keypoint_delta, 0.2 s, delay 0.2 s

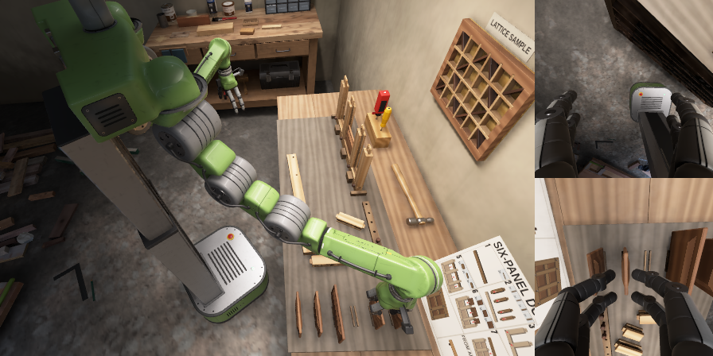R 272 849 188, -1 100 0, -100 -1 -1, 22, tips 19 -19 146, 18 19 147, -18 18 147, -18 -18 147. L -230 759 1072, 0 100 0, 58 0 -81, 126, tips 18 74 147, 18 -74 147, -18 -74 147, -18 74 147. Base. Camera 989, -6 78 62, 100 8 0

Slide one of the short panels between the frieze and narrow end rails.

R498499499500500500500501500t500500500i500499500m500500500r500501500 L497499498502500501502500501 B499500500
